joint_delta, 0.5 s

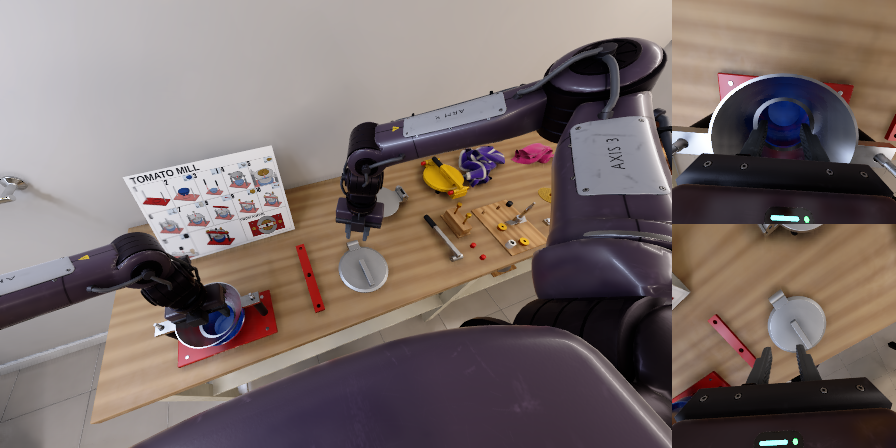R joints 109 42 -127 108 -63 6 3, 454 -203 178, 0 0 -100, -49 -87 0, 34. L joints 89 49 -117 112 -64 -11 -29, 393 207 97, 0 0 -100, 0 -100 0, 46. Torso joints 883. Base. Head -20 53. Camera 127 -25 725, 56 -20 -80, -34 -94 0

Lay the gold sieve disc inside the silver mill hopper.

R499499500497501501498500 L581465550504418589541500 B500500500
